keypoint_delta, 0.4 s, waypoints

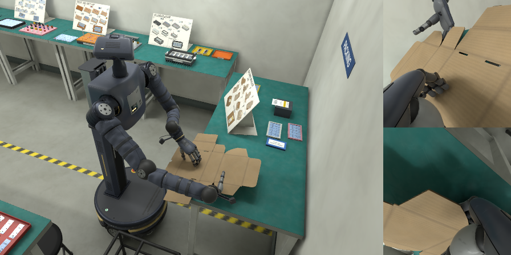R 205 1087 874, 36 5 93, -1 100 -5, 94, tips 15 -7 124, 21 100 126, 4 103 125, -12 102 122, -27 99 105. L 43 1138 1048, 23 97 -8, -69 22 69, 76, tips 15 -2 124, 21 -92 125, 4 -92 125, -12 -93 121, -28 -94 107. Base. Camera 1956, 3 65 76, 100 -5 0

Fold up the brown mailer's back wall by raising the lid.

R505503510491518499498465506t500521503i500493502m500495500r500496500l499502499 L518501482457487522455525526t500500500i500500500m500499500r500500500l500499500 B500500500
